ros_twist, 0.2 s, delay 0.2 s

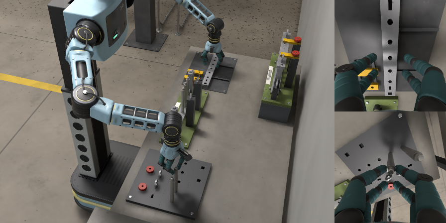R 498 -429 138, 1 0 -100, -45 -89 0, 13, tips 19 -13 131, 19 16 132, -19 13 131, -19 -12 131. L 466 385 51, 0 0 -100, 100 -1 0, 50, tips 18 33 131, 19 -33 131, -19 -33 131, -19 33 131. Base. Camera 779 -1359 1319, -23 70 -68, 95 31 0

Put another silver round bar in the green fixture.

right_twist: {linear: {x: 0.000, y: 0.000, z: 0.000}, angular: {x: 0.00, y: 0.00, z: 0.00}}
right_gripper: {position: 0.000}
right_thumb: {thumb_x: 0.000, thumb_y: 0.017, thumb_z: -0.010}
right_index: {index_x: 0.000, index_y: -0.021, index_z: -0.011}
right_middle: {middle_x: 0.000, middle_y: -0.015, middle_z: -0.006}
right_ring: {ring_x: 0.000, ring_y: 0.014, ring_z: -0.006}
left_twist: {linear: {x: 0.000, y: 0.000, z: 0.000}, angular: {x: 0.00, y: 0.00, z: 0.00}}
left_gripper: {position: 0.050}
left_thumb: {thumb_x: 0.000, thumb_y: 0.000, thumb_z: 0.000}
left_index: {index_x: 0.000, index_y: 0.000, index_z: 0.000}
left_middle: {middle_x: 0.000, middle_y: 0.000, middle_z: 0.000}
left_ring: {ring_x: 0.000, ring_y: 0.000, ring_z: 0.000}
cmd_vel: {linear: {x: 0.000, y: 0.000}, angular: {z: 0.00}}
